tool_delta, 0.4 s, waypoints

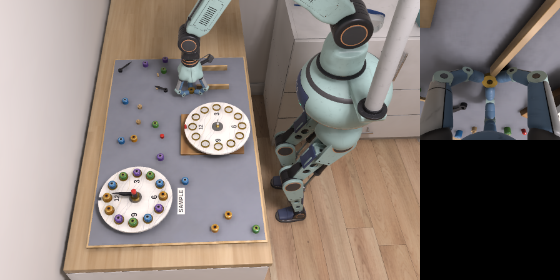R -65 1119 1046, -1 100 0, 14 0 -99, 22, tips 0 -20 132, 17 10 132, -15 9 132. Base. Camera 1126, 0 81 59, 100 0 0

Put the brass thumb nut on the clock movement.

R500500495500500500484t500504498i494496497m507496496
